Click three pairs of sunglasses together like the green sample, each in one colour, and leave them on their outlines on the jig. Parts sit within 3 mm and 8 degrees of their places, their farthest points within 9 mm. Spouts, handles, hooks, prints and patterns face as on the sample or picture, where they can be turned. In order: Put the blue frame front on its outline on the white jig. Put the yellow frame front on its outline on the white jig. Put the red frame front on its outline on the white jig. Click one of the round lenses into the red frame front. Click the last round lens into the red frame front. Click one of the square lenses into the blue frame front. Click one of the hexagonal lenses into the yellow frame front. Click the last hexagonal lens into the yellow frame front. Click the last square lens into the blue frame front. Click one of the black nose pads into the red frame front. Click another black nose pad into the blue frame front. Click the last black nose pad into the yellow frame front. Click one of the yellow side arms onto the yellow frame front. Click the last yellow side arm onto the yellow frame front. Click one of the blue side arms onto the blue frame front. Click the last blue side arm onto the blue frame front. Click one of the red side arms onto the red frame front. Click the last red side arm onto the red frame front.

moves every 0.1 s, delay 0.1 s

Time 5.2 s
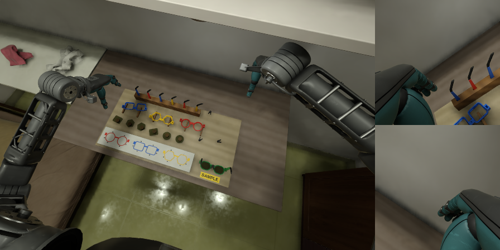C569 R559618342500600500530500596096t515488623i521606624m504606625r487607622e608576246 L418644342500600500470500405096t515512623i521394624m504394625r487393622e371619242 E517569

hold
hold
hold
hold
Li499500500m500508500r500503501
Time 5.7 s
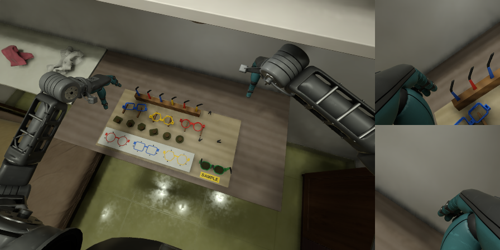C569 R559619342500600500530500596096t515488623i521606624m504606625r487607622e608576246 L418645343500600500470500405096t515512623i521394624m504394625r487393622e371619241 E517569

Li497500500m500530494r500525500
Li495500500m501552474r501555484
Li495500500m502549454r502557458
Lm502528459r502535447
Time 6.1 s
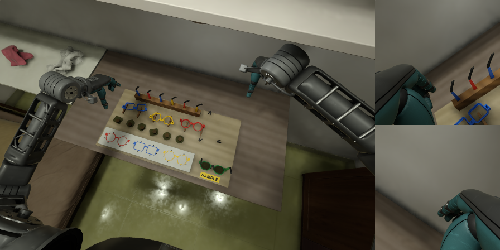C569 R559619342500600500530500596096t515488623i521606624m504606625r487607622e608576246 L418645343500600500470500405079t515512623i517395624m505440608r488438613e371619241 E517569

Lr501509466
Lm500501492r501501486
Lr501501496
Lm500500499
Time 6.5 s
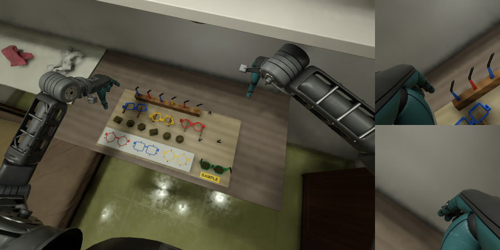C569 R559619342500600500530500596096t515488623i521606624m504606625r487607622e608576246 L418645343500600500470500405072t515512623i515395624m506456575r490459568e371619242 E517569

hold
hold
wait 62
R515500485 L503500506500492500500t500497501i500506501
R529500469 L507501512500484500500t500488501i500517498
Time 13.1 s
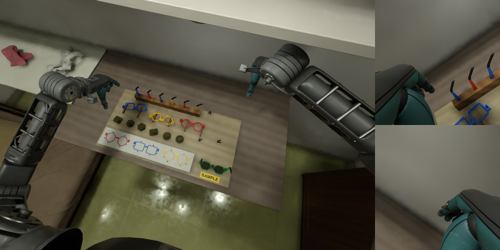C569 R559619342500600500530499596096t515488623i521606624m504606625r487607622e608576246 L418645343500600500470500405071t515512623i515395624m506456574r490460567e371619242 E517569

R540500458 L511509515500475500500i500516496
R538499458 L511520515500469501500t500489500i500515488
R537500459 L508527514500466501500t500491495i501513485
R538500460 L507530511500465501500t500489489i501511489
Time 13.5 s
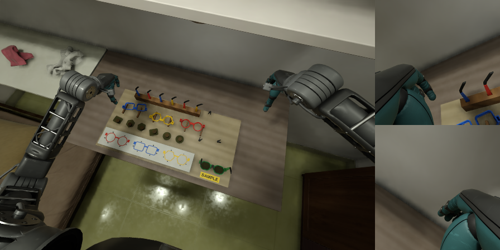C569 R573619326500600501530499596096t515488623i521606624m504606625r487607622e620576231 L421650349500600500506500400046t515498624i515418616m506456574r490460567e377624247 E517569

R538500459 L505533507500464501500t501488483i502510495
R538500459 L504534506500464501500t501489487i501506499
R537500459 L503534505500464501500t501489493i501505500
R537500460 L503534505500464501500t500490498i500504500
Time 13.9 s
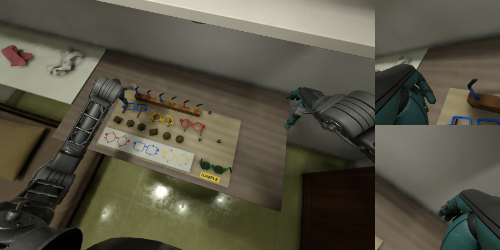C569 R590619307500600501530499596096t515488623i521606624m504606625r487607622e629573204 L423664352500600499558499418023t517481607i517430608m506456574r490460567e395635253 E517569

R537500460 L503534504500465501500t499498499i500502499r500500499
R538500460 L502534503500465501500t500493497i501509496m500500498r500500497
R538500459 L501533502500465500500t501500500i500501500m500501500r499500500
R538500459 L501532502500466500500t501498501m500500501r500500501
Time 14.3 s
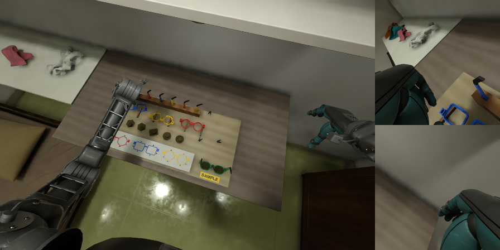C569 R603619293500600501530499596096t515488623i521606624m504606625r487607622e631570188 L424676354499600499586500450013t516474605i518436606m506456573r490460565e408639257 E517569

R537500459 L501528502500470500500t500496500i500502500m500500499r500499500
R535500462 L501523501500476501500t500499500i500498501m500499500r500499500
R522500476 L501513500500486501500
R509500490 L500505500m500500501r500500501
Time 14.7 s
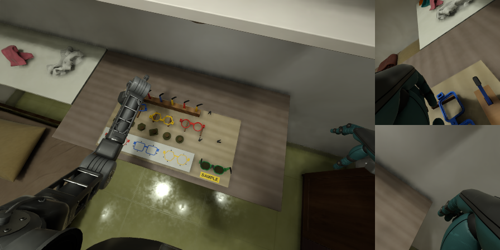C569 R618619277500600501530499595096t515488623i521606624m504606625r487607622e626563164 L425687354500600499599500487013t517473606i518434608m506456574r490459566e423639264 E517569

hold
hold
hold
L500508502
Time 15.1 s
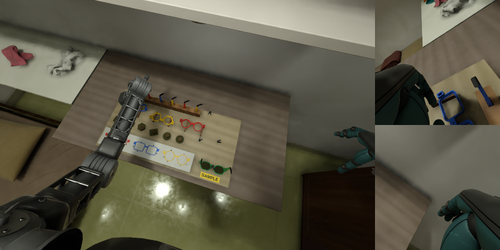C569 R618619277500600501530499596096t515488623i521606624m504606625r487607622e626563163 L425686354500600499599500488014t517473606i518433608m506456574r490459566e423639264 E517569

L499516505500500499500e500497504
L499523506501500499500
L499525505
L500524503
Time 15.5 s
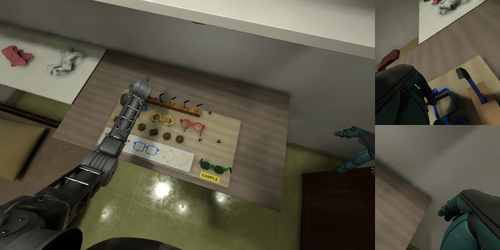C569 R618619277500600501530499596096t515488623i521606624m504606625r487607622e626563163 L424695356500600499599499488014t517473606i518433608m506456574r490459566e424638266 E517569

L500519501
L500510500
hold
hold
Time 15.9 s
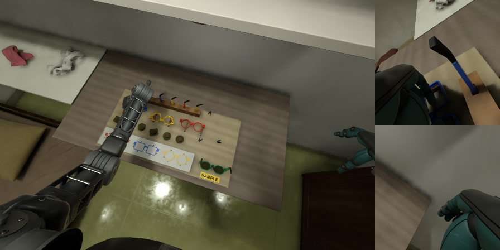C569 R618619277500600500530499596096t515488623i521606624m504606625r487607622e626563163 L424700357501600499599499488014t517473606i518433608m506456574r490459566e425638266 E517569

Lt500495500i500505500
hold
Li500505500
Li501505500
Li500503500
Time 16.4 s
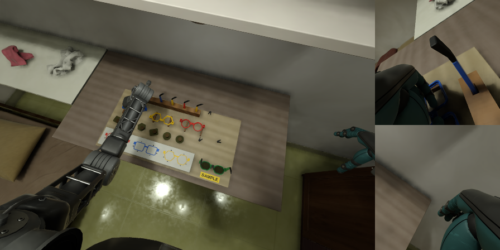C569 R618619277500600500530499596096t515488623i521606624m504606625r487607622e626563163 L424699357501600500599499488007t517469606i518437608m506456574r490459566e425638266 E517569

Lt500501499i500502498r500500499
Lt501498498i501504497m500500497r500500497
Lt501495498i501505497
Lt501495498m500500497r500500497
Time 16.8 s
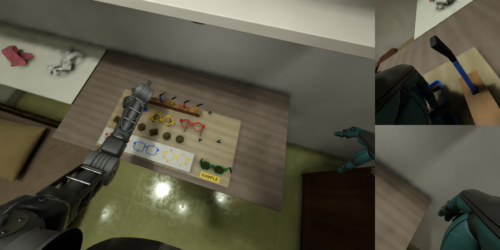C569 R618619277500600500530499596096t515488623i521606624m504606625r487607622e626563163 L424699357501600500599499488007t518470606i518439608m506456572r490459564e425638266 E517569

Lt500494497i501507497m500500497r500500497
L500498500m500500497r500500497
L500493500m500500497r500500497
L500488501
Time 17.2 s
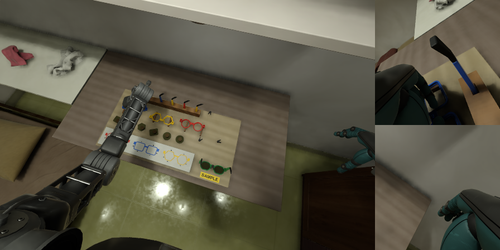C569 R618619277500600500530499596096t515488623i521606624m504606625r487607622e626563163 L424699357501600500599499488007t518469607i518438608m506456568r490459560e425638266 E517569

L500490501m500500497r500499497
hold
Lm500500497r500499498
hold
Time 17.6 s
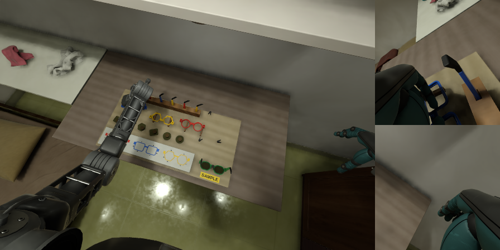C569 R618619277500600501530499596096t515488623i521606624m504606625r487607622e626563163 L424696357501600500599499488007t518469607i518438608m506456565r490458557e424638266 E517569

Lm500499498r500499499
L501499498500504500500
L502497494501511499500
L504495488501520499500
L505494483500527500500
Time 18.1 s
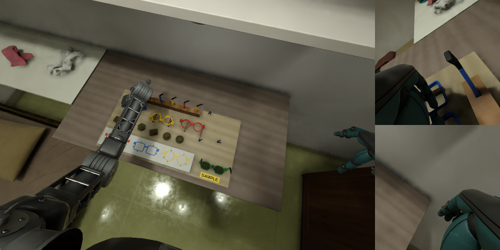C569 R618619277500600501530499596096t515488623i521606624m504606625r487607622e626563163 L425695356501600500598499481007t518469607i518438608m506455563r490457556e423639263 E517569

L507494481500532500500e464505466
L507495480500534499500e459501466
L507496479501534499500e458497468
L507497479501534499500
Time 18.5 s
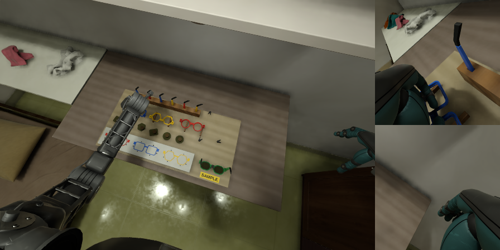C569 R618619277500600501530499596096t515488623i521606624m504606625r487607622e626563163 L428693348501600500579499439007t518469607i518438608m506455563r490457556e405641247 E517569

L508497479500534499500
L507497479500535499500
L507497479500535499500
L507498479500534499500e457475488
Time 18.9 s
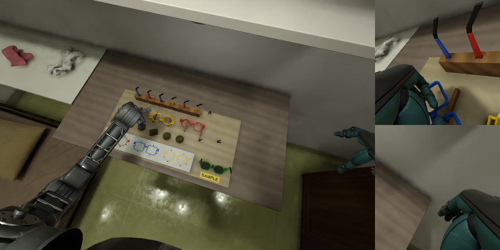C569 R618619277500600500530500596096t515488623i521606624m504606625r487607622e626563163 L431692340502600500547499412007t518469607i518438608m506455563r490457556e393637240 E517569

L507498479500534499500
L507499480500534499500
L507499479499534499500
L507500480499534499500
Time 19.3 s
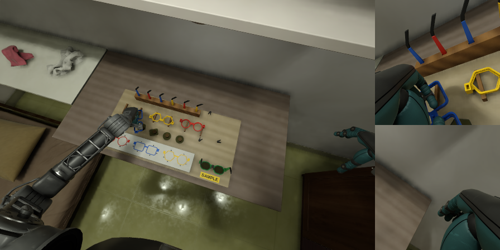C569 R618619277500600500530500596096t515488623i521606624m504606625r487607622e626563163 L434691331502600499501499400007t518469607i518438608m506455563r490457556e377627236 E517569

L507500480499535499500
L507500480500535499500
L507500479499535499500
L508501480499534499500
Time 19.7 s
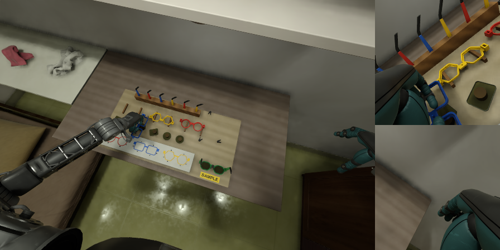C569 R618619277500600500530500596096t515488623i521606624m504606625r487607622e626563163 L437691321501600497450498414007t518469607i518438608m506455563r490457556e363607244 E517569

L507501481499534499500
L506501480499534499500
L506501480499534500500
L507502480499534500500
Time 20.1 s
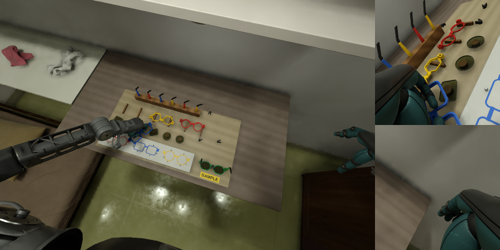C569 R618619277500600500530499596096t515488623i521606624m504606625r487607622e626563163 L440692313501600496416498446007t518469607i518438608m506455563r490457556e360596254 E517569

L508503480499535500500
L508503480499535500500
L509503480499535500500
L508504480500534500500
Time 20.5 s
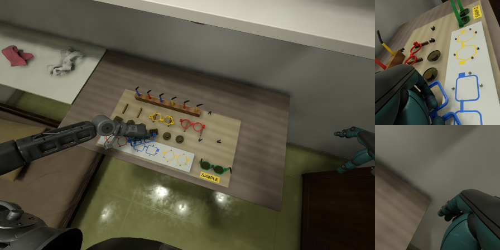C569 R618619277500600500530500596096t515488623i521606624m504606625r487607622e626563163 L442693306498600495401497485007t518469607i518438608m506455563r490457556e362598257 E517569

L507504482500531500500
L505505485499526500500
L504504491499518500500
hold
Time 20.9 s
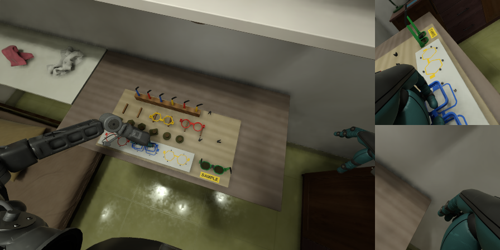C569 R618619277500600500530499596096t515488623i521606624m504606625r487607622e626563163 L445695298497600496405498530007t518469607i518438608m506455563r490457556e366605259 E517569

hold
L499500500
hold
hold
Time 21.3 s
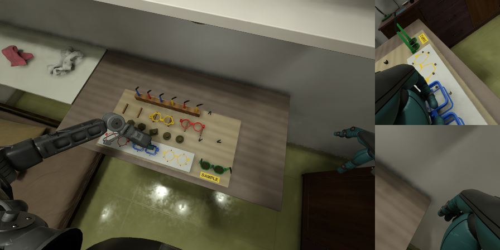C569 R618619277500600500530499596096t515488623i521606624m504606625r487607622e626563163 L445695297496600496406498534007t518469607i518438608m506455563r490457556e366605259 E517569

L500502499500500501500
L499505499
L500506499499500501500
L500506499
L500505499
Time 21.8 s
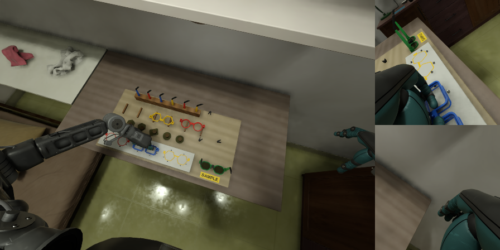C569 R618619277500600500530499596096t515488623i521606624m504606625r487607622e626563163 L445697297495600495406497534007t518469607i518438608m506455563r490457556e367606259 E517569

L500505500t499494497
L500505500
L500504500t499495497i501506498
L500503500t500498499i500502499
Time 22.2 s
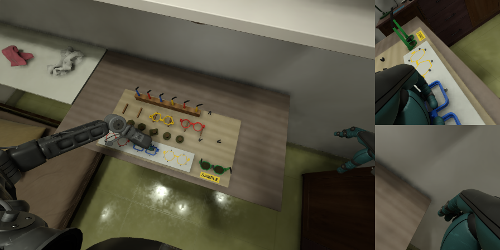C569 R618619277500600500530499596096t515488623i521606624m504606625r487607622e626563163 L445699297495600495406497534007t517469607i518438608m506455563r490457556e368607259 E517569

Lt501501500i500499500
Lt501504501i500497500
Lt500505500i499495500
Li499495500m500501504r500501504
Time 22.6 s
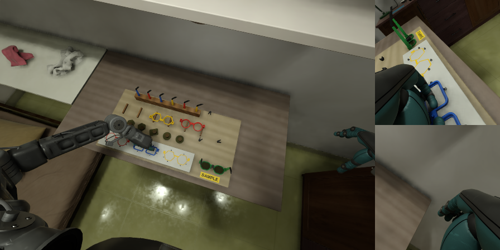C569 R618619277500600500530499596096t515488623i521606624m504606625r487607622e626563163 L445699297495600495406497534011t518472607i518436608m506455563r490457556e368608259 E517569

Lm500502507r500501505
Lm500502507r500501505
Lt500499500m500500506r500501505
Lm500499504r500501505
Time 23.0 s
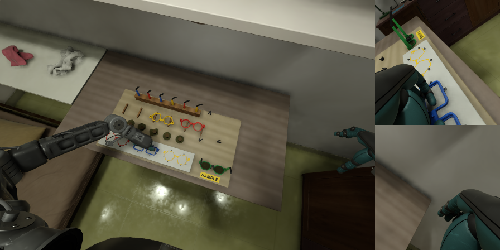C569 R618619277500600500530499596096t515488623i521606624m504606625r487607622e626563163 L445699297495600495406497534014t517474607i517432608m506457569r490458561e368608259 E517569

Lm500499503
hold
hold
L501487503
L504476508501500500500
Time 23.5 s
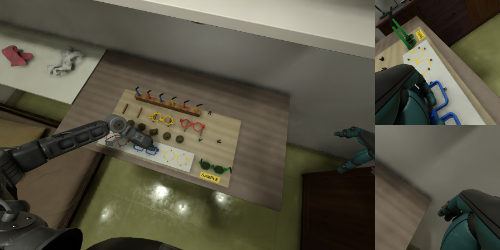C569 R618619277500600500530499596096t515488623i521606624m504606625r487607622e626563163 L445699297495600495406497534014t518473607i517432608m506457574r490459566e368607259 E517569

L511474526502499499500
L519481542
L526489554501498498500
L528493558502498498500
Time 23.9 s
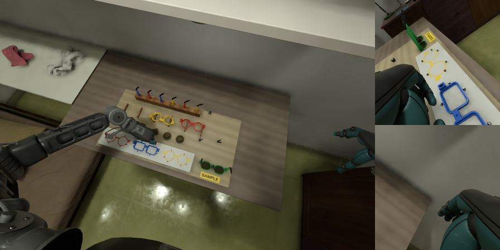C569 R618619277500600500530500596096t515488623i521606624m504606625r487607622e626563163 L449691306496600497406497533014t518473607i517432608m506457574r490459566e370608262 E517569

L526498557502498498500
L525501555502499498500
L522503547502499499500
L517503535502499499500
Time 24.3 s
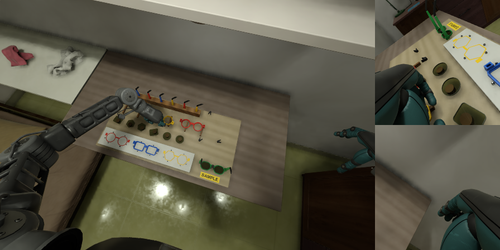C569 R618619277500600500530499596096t515488623i521606624m504606625r487607622e626563163 L460689329499600498405500531014t518473607i517432608m506457574r490459566e386616273 E517569

L508503519
L502502507501500500500
hold
hold
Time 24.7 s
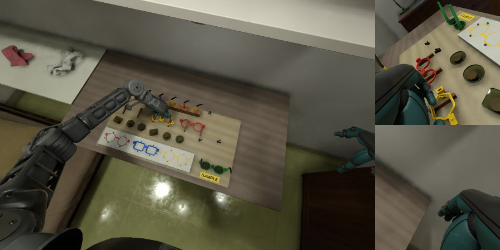C569 R618619277500600500530499596096t515488623i521606624m504606625r487607622e626563163 L464690338500600500405500530014t518473607i517432608m506457574r490459566e394618278 E517569

hold
L501511500
L501521501
L502526500
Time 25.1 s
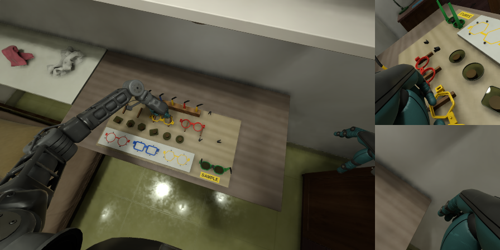C569 R618619277500600500530499596096t515488623i521606624m504606625r487607622e626563163 L464694339500600500405500530014t518473607i517432608m506457574r490459566e396620278 E517569

L500522500
L500514500
hold
L500500500500500499500
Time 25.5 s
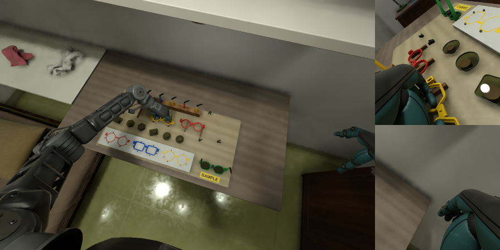C569 R618619277500600500530499596096t515488623i521606624m504606625r487607622e626563163 L465700339500600500405500530014t518473607i517432608m506457574r490459566e399622278 E517569

hold
Lt500496500i501506500
hold
Lt500496500i501506500
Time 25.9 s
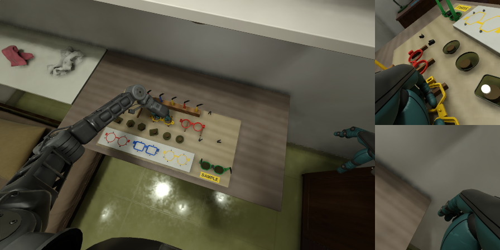C569 R618619277500600500530499596096t515488623i521606624m504606625r487607622e626563163 L464700339501600500405501530010t518471607i518435608m506457574r490459566e399622278 E517569

Lt500500499i500501499
Li500503498
Lt500497498i501505497m500500497r500500497
Lt500495498i501506497
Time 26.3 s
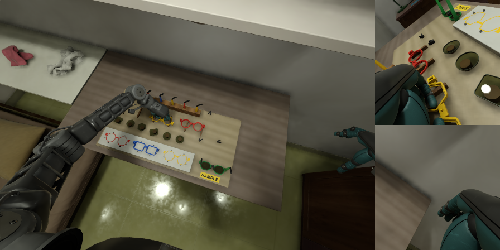C569 R618619277500600500530499596096t515488623i521606624m504606625r487607622e626563163 L464700339501600500405501530009t518471606i518437608m506457574r490459566e399622278 E517569

Lm500500497r500500497
Lt500494498i501508497m500500497r500500497
L501499500m500500497
L501496500m500500497r500500497
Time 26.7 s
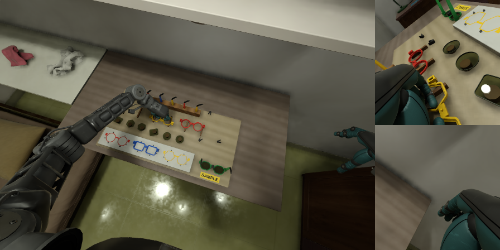C569 R618619277500600500530499596096t515488623i521606624m504606625r487607622e626563163 L464700339501600500405500530009t518471607i518437609m507456569r490459561e399622278 E517569

L500490500
L499489500t500494497m500500497r500499497
L499493500
L500498500m500500497r500499498
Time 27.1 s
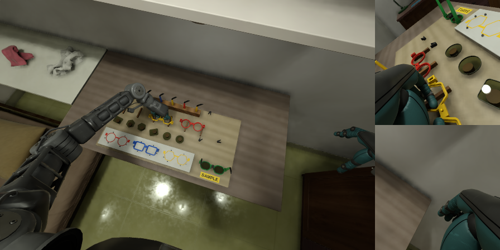C569 R618619277500600501530499596096t515488623i521606624m504606625r487607622e626563163 L464697339501600500405500530009t518471607i518438609m507456566r490459558e398621278 E517569

hold
Lm500499498r500499499
L500500500500499500500
L502498496500492500500
L503496491500484500500
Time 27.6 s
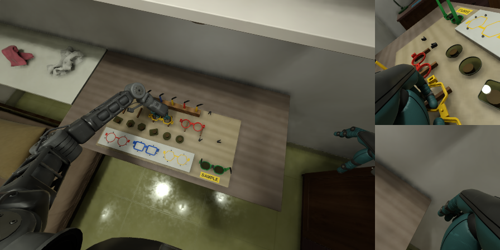C569 R618619277500600500530499596096t515488623i521606624m504606625r487607622e626563163 L465697339501600500404501529009t518471607i518438609m507455563r490457556e396621277 E517569

L504495485500476501500e472496481
L505494482500470501500
L507494480500467500500
L508495478500465499500
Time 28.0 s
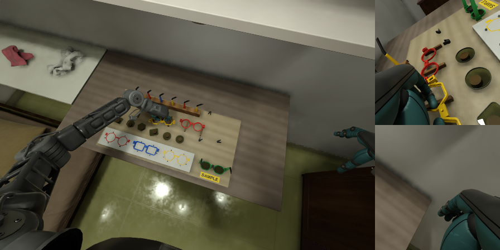C569 R618619277500600501530499596096t515488623i521606624m504606625r487607622e626563163 L466695334499600500400499501009t518471607i518437609m507455563r490457556e388620272 E517569

L509496477500465499500
L509496478500465499500
L509497478500465500500
L509497478500465500500e506526460
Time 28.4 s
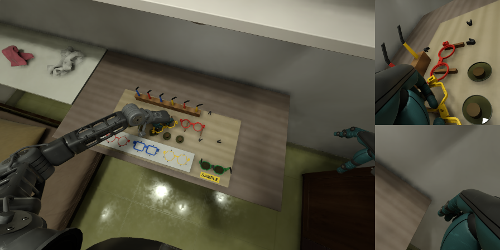C569 R618619277500600500530500596096t515488623i521606624m504606625r487607622e626563163 L469693325500600500411500455009t518471607i518438609m507455563r490457556e380620262 E517569

L508498479500464500500
L507499480500464500500
L507499480500464501500
L507499479500464501500
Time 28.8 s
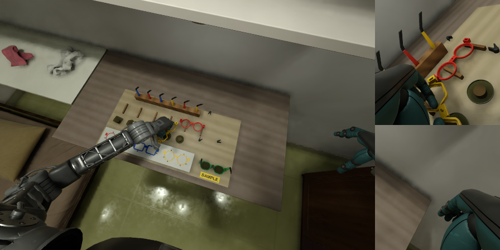C569 R618619277500600500530500596096t515488623i521606624m504606625r487607622e626563163 L473692315501600499447500415009t518471607i518437609m507455563r490457556e387634241 E517569

L508500479500464501500
L508501479500465501500
L508501479500465501500e544518467
L508501478500465501500e544514471
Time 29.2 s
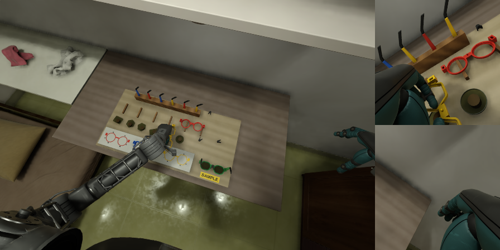C569 R618619277500600500530499596096t515488623i521606624m504606625r487607622e626563164 L476691307501600500493500400009t518471607i518437609m507455563r490457556e403643225 E517569

L508502478499465500500e540510481
L509502478499465500500e531507497
L509502480500465501500e523506511
L508502480500465501500e525506510
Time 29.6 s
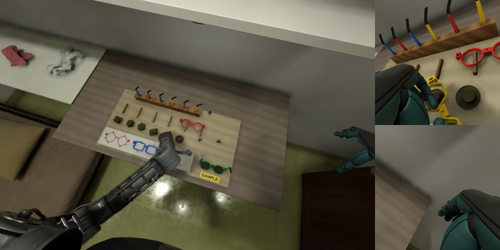C569 R618619277500600500530499596096t515488623i521606624m504606625r487607622e626563164 L479692299501600499540499408009t518471607i518438609m507455563r490457556e416646222 E517569

L508503479499465500500e534505498
L508504478499465500500e541503488
L508505479499466500500e542500485
L507505481500467500500e535499491
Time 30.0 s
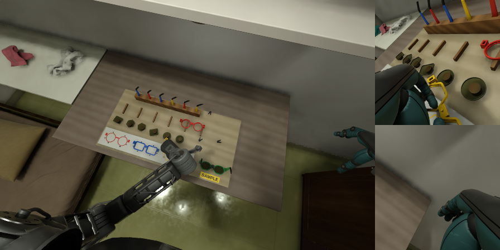C569 R618619277500600500530500596096t515488623i521606624m504606625r487607622e626563163 L482693290502600499578498438009t518471607i518438609m507455563r490457556e430647219 E517569

L505505484500472500500e524499500
L504504488500478500500e514500506
L502502493500487500500e507500506
hold
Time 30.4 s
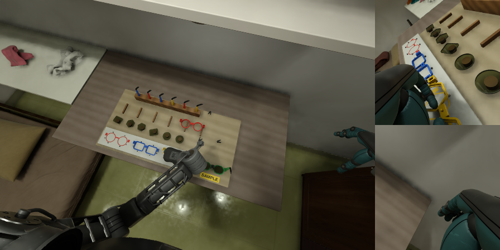C569 R618619277500600500530499596096t515488623i521606624m504606625r487607622e626563163 L484695284502600500595498470009t518471607i518438609m507455563r490457556e437647219 E517569

hold
hold
hold
L500501500
L500502500
